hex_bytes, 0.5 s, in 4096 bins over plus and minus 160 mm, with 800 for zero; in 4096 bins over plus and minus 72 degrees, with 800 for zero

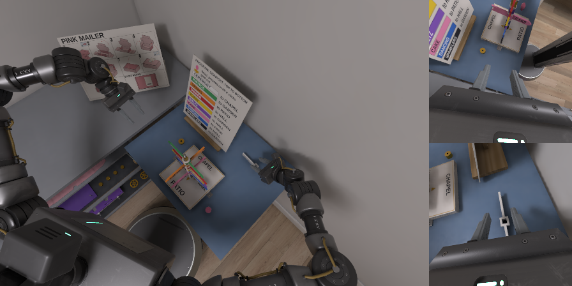R 212 895 270, -46 71 53, 76 0 66, 44. L -300 717 409, 45 82 -36, -62 -1 -78, 44. Base. Camera 961, 2 92 38, 100 -2 0

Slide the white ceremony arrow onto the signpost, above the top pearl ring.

7A781784C80080080099B80080080080080080099B800800800
